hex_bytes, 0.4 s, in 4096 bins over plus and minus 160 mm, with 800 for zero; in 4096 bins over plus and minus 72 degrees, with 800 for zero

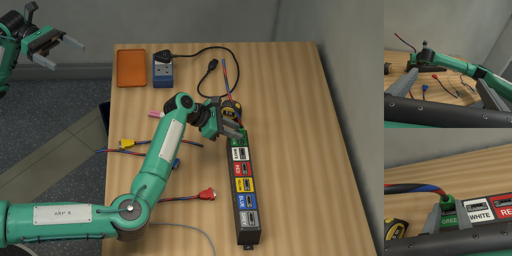R 168 1317 1152, 85 53 5, 5 1 -100, 27. L -326 1105 1236, 84 7 -54, -52 -16 -84, 110. Camera 1429, 2 75 66, 100 -2 0

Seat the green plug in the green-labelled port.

8298057E28007E1801FFF8017FD800800800800000
